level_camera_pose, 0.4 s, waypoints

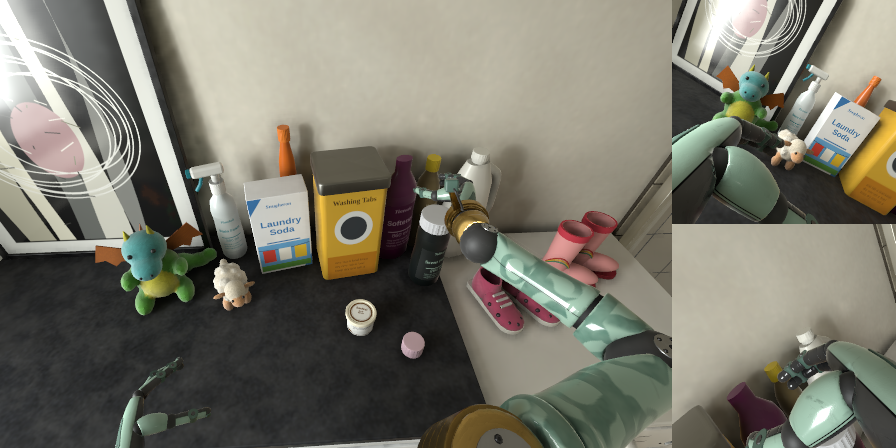R 183 380 537, -56 28 78, 82 2 58, 55, tips 13 7 105, 18 73 105, 3 75 105. L -227 543 227, 72 27 64, 67 0 -75, 81, tips 13 10 103, 18 -89 104, 3 -89 105. Camera 716, 0 67 75, 100 0 0
R546595384444528578582502558055t500500500i500500500m500500500 L443636307572527564567500425081t500500500i500500500m500500500

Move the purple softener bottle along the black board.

R548601400460511591592501540057t500497500i500502500m500499500 L445636307576526559562500421081i500499500
